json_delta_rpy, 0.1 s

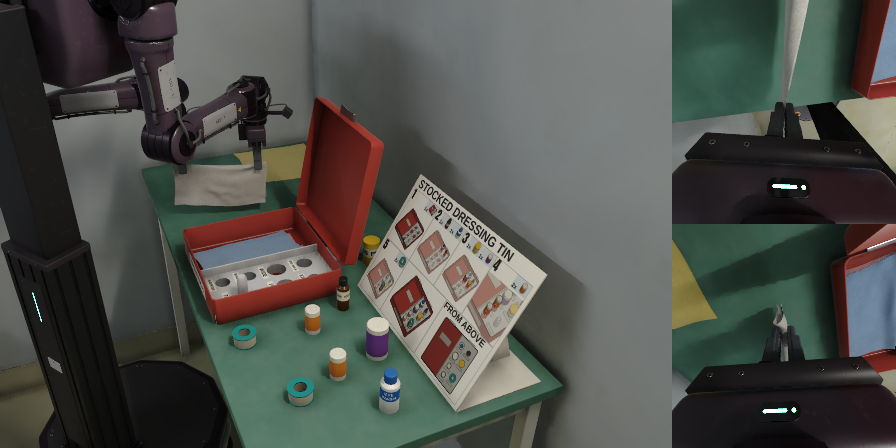R 440 -153 153, 0 0 -100, -73 -68 0, 9. L 306 -4 155, 0 0 -100, -73 -68 0, 3. Base. Camera -732 -1166 868, 72 47 -51, 54 -84 0

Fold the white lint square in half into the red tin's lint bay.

{"right": {"position": {"x": 0.1, "y": -1.2, "z": 5.9}, "rotation": {"roll": 0.0, "pitch": 0.0, "yaw": 1.8}, "grip": 0.04}, "left": {"position": {"x": -3.5, "y": -6.1, "z": 6.0}, "rotation": {"roll": 0.0, "pitch": 0.0, "yaw": 1.6}, "grip": 0.05}}
